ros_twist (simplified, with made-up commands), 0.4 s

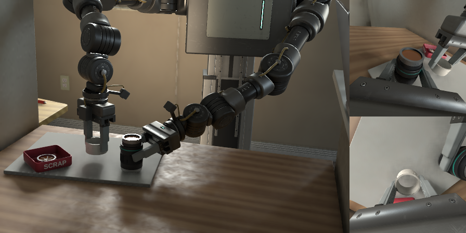R 591 -399 850, 1 0 -100, 67 74 1, 58. L 652 -296 856, 57 -78 -27, -81 -59 0, 57. Camera 1858 -144 1351, -95 -3 -31, -5 100 4

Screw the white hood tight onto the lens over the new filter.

right_twist: {linear: {x: 0.031, y: 0.052, z: 0.139}, angular: {x: -0.02, y: -0.01, z: 1.84}}
right_gripper: {position: 0.052}
left_twist: {linear: {x: 0.000, y: 0.000, z: 0.000}, angular: {x: 0.00, y: 0.00, z: 0.00}}
left_gripper: {position: 0.048}
